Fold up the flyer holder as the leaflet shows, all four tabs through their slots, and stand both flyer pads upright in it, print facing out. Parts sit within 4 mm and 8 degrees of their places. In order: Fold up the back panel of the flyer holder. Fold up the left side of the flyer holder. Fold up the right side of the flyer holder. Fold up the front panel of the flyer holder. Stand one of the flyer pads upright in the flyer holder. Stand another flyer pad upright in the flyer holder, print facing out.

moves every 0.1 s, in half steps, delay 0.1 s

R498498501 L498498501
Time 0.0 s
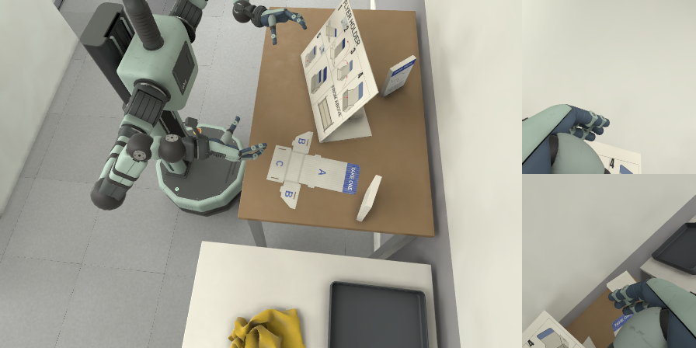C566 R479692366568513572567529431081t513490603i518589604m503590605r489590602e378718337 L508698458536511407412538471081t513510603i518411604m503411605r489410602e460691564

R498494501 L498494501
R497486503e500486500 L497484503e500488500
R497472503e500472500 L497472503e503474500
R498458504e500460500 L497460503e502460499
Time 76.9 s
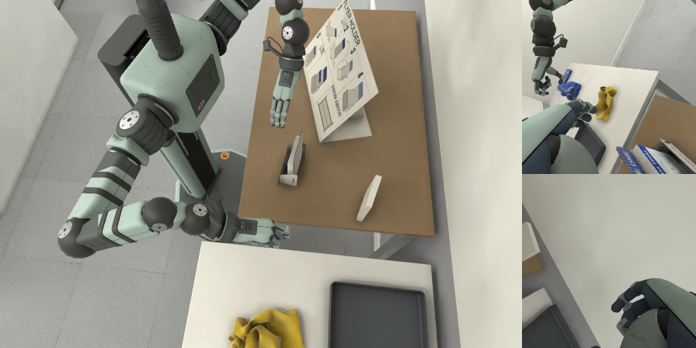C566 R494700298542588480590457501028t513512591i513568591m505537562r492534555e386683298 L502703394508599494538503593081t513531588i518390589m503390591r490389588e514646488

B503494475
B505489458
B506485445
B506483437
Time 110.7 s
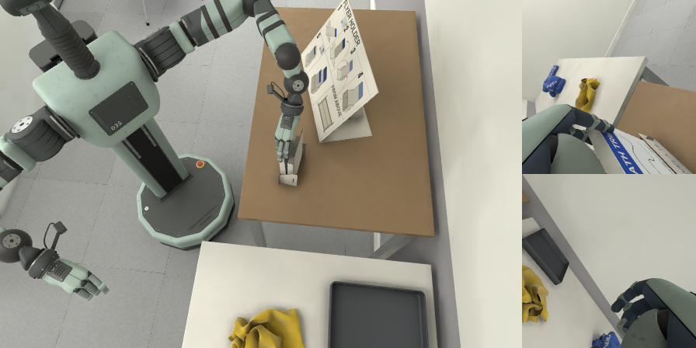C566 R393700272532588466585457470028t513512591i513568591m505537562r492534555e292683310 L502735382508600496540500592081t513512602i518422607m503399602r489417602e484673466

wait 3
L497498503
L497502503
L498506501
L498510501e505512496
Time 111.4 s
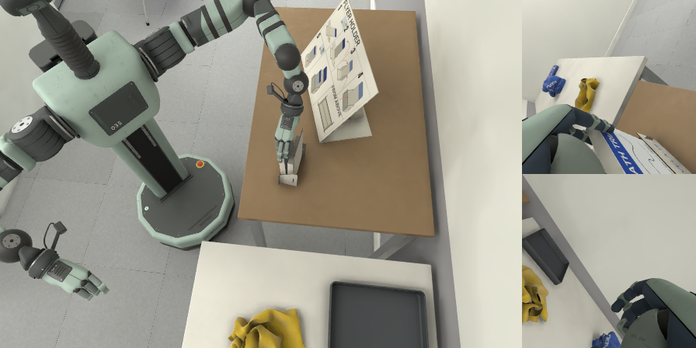C566 R393700272532588466585457470028t513512591i513568591m505537562r492534555e292683310 L502736382508600496540500592081t513512602i518422607m503399602r489417602e484673466

L498512501e504514499
L500516503e503508497
L498516501499500498500e502504496
L498516501
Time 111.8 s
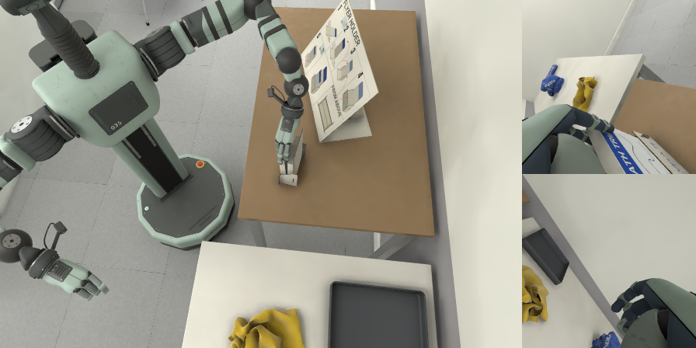C566 R393700272532588466585457470028t513512591i513568591m505537562r492534555e292683310 L502740382508600496540500592081t513512602i518422607m503399602r489417602e485675466

L498514501
L498512501
L498508501
L498504501
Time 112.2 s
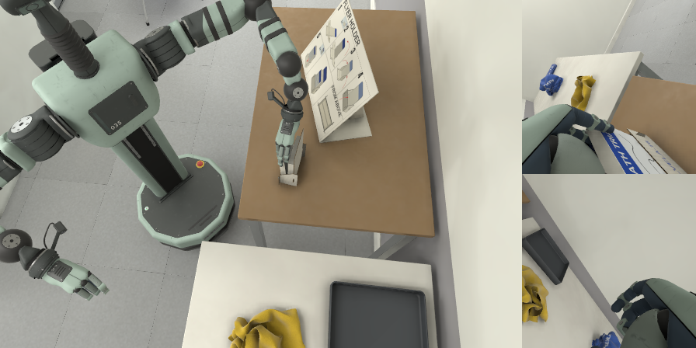C566 R393700272532588466585457470028t513512591i513568591m505537562r492534555e291683310 L502743382508600496540500592081t513512602i518422607m503399602r489417602e485676466

hold
Lm501524504r501501500
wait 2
L498498501
L498496501
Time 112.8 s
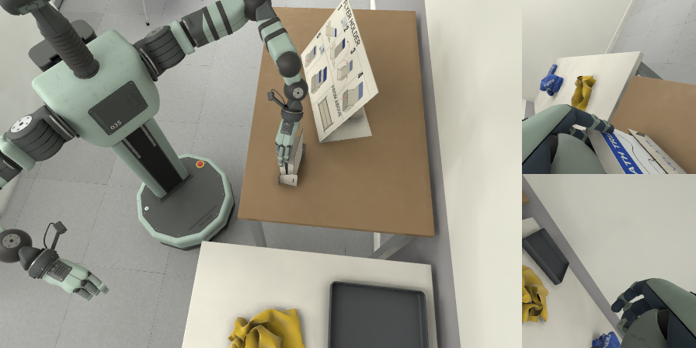C566 R393700272532588466585457470028t513512591i513568591m505537562r492534555e292683310 L502743382508600496540501592081t513512602i517422607m503400602r489417602e485676466

L498494501501500502500
hold
L498496501501498502500
L498500501
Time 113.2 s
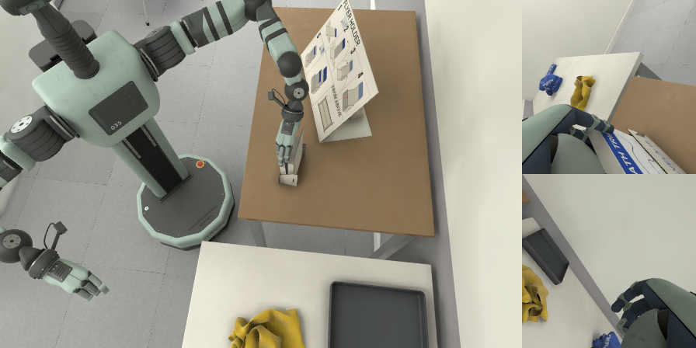C566 R393700272532588466585457470028t513512591i513568591m505537562r492534555e292683310 L503743382507600497539500592081t513512602i517422607m503400602r489417602e485676465

L498502501
L498504501
L498504501503500500500
hold
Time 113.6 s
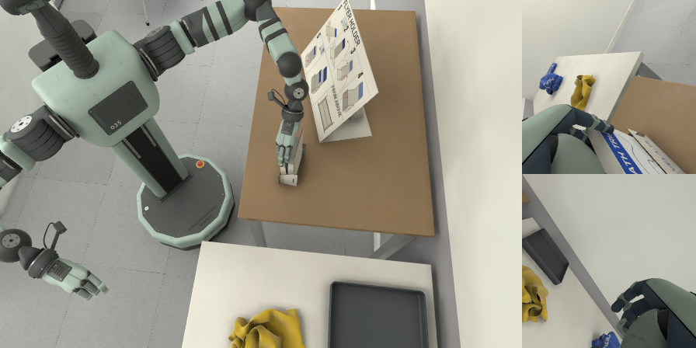C566 R393700272532588466585457470028t513512591i513568591m505537562r492534555e291683310 L503743382507600497539500592081t513512602i517422607m503400602r489417602e485676465

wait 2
L498502504
L500500503
L498496501
L498494501501500502500
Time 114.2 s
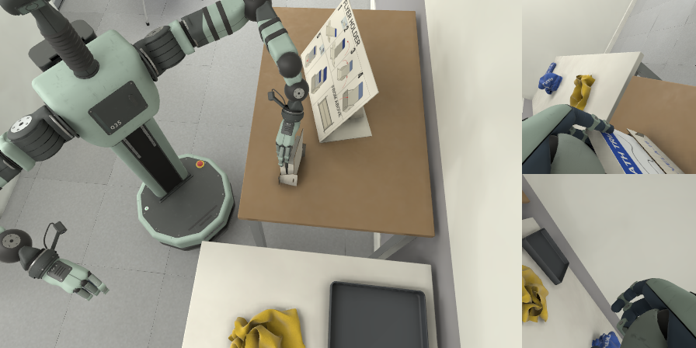C566 R393700272532588466585457470028t513512591i513568591m505537562r492534555e292683310 L503743382507600497539500592081t513512602i517422607m503399602r489417602e485676465

hold
hold
L497500503501500502500
L498502501
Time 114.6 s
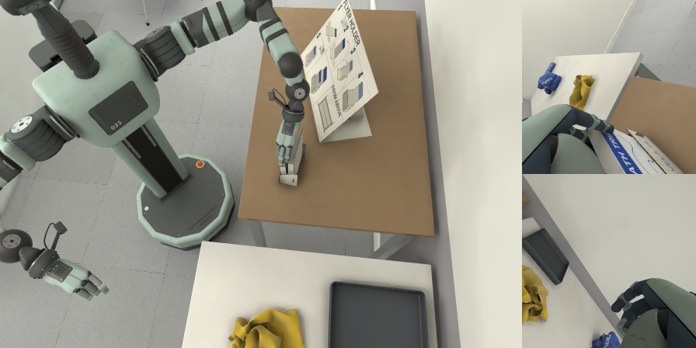C566 R393700272532588466585457470028t513512591i513568591m505537562r492534555e291683310 L503743382506600498539500592081t513512602i517422607m503400602r489417602e485676464

L498504501
hold
hold
hold
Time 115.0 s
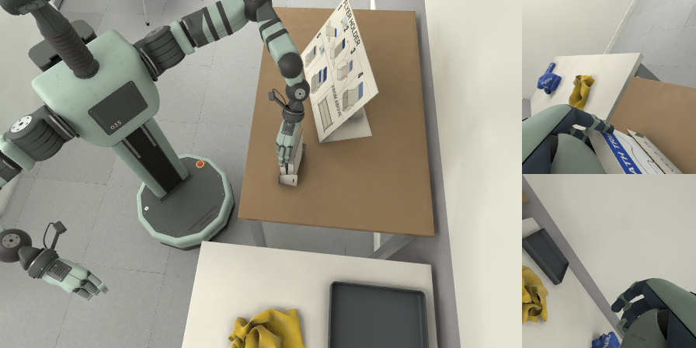C566 R393700272532588466585457470028t513512591i513568591m505537562r492534555e292683310 L503743382505600498539500592081t513512602i517422607m503400602r489417602e485675464

L498500501
L498496501
L498494501
L498494501501500502500
hold
L497498500501500502500i498499499m502523504r500500501
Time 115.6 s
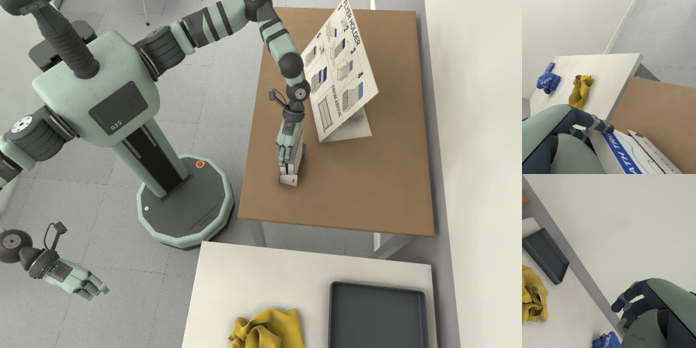C566 R393700272532588466585457470028t513512591i513568591m505537562r492534555e292683310 L503743382505600499539499592081t513512602i517422607m503400602r489417602e485675464

L497502500
L498504501
Lm502525504
L498504501
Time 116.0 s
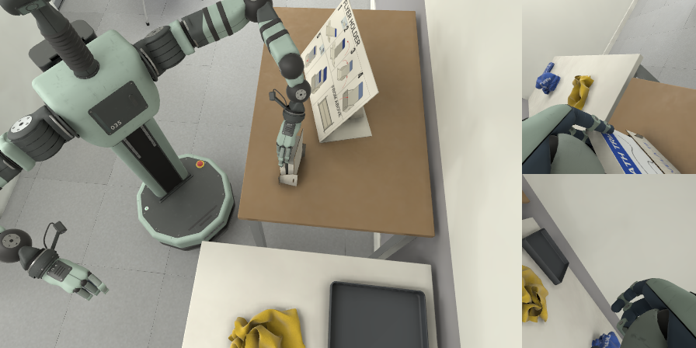C566 R393700272532588466585457470028t513512591i513568591m505537562r492534555e291683310 L502743382504600499539499592081t512512602i517422607m503400602r489417603e486675463

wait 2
L500504503t499491502i499498500m502518504r500499500
Lt500497501i500499500m501506502r500499500
Lt500501500m500499500
L498504501
Lt500501499i499499500m500500499r500499500
Lt500501499i499498500m500500499
Lt499502498i499496499m500498498r500496500
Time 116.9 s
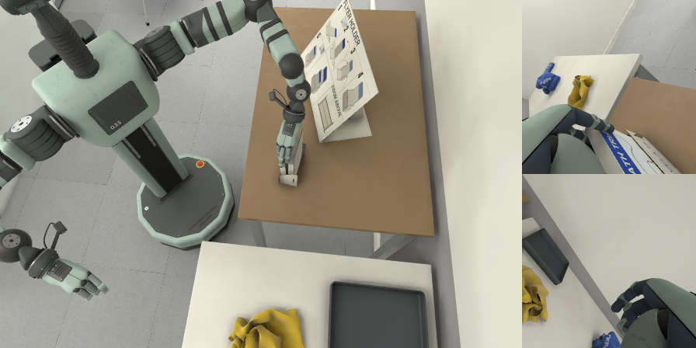C566 R393700272532588466585457470028t513512591i513568591m505537562r492534555e292683310 L503743382504600499539499592081t513514601i518422607m503398602r489416603e486675463

Lt501507496i500486495m500496496r501489497
Lt500510494i500475487m501496495r501482491
Lt499512492i500473482m501495493r502478486
Lt500510492i500476478m501494492r502479483
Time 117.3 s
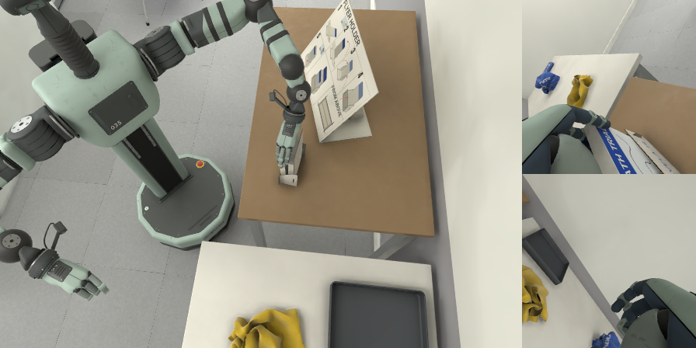C566 R393700272532588466585457470028t513512591i513568591m505537562r492534555e292683310 L503744382504600499539499592081t513521598i518410603m503395598r489406600e486675463

Li500487488m500495495r501488490
Lt501503496i500496498m500497497r499496496
Li500502504r499501501
hold
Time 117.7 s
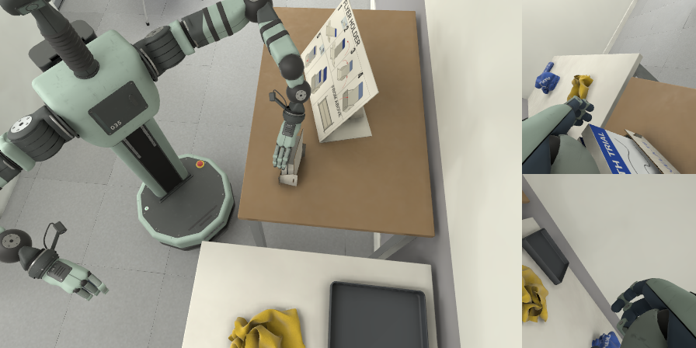C566 R393700272532588466585457470028t513512591i513568591m505537562r492534555e291683310 L502743382504600499539499592081t513531590i518387585m503389591r490387586e486675463

hold
Lr500501501
Li500500501
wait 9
L498498501
L498494501
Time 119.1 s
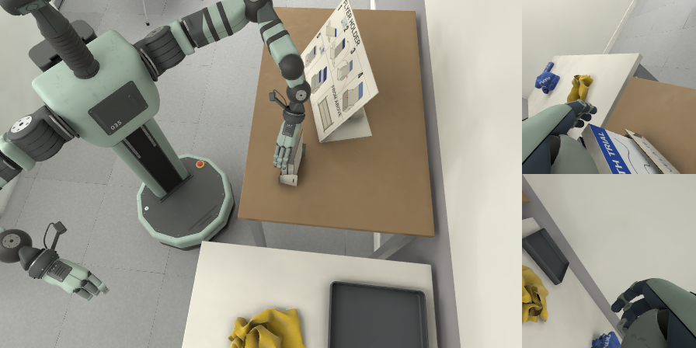C566 R393700272532588466585457470028t513512591i513568591m505537562r492534555e291683310 L503743382504600499539499592081t513531588i517390590m503389591r490389588e486675463

L496486498
L495476497
L496462495498500501500
L497450497
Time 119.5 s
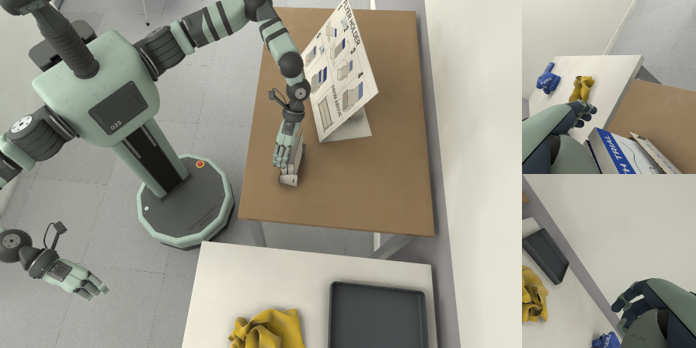C566 R393700272532588466585457470028t513512591i513568591m505537562r492534555e291683310 L502740381504600499539499592081t513531588i517390590m503389591r490389588e486674463

L497436505
L498426513
L494424527
L489428539
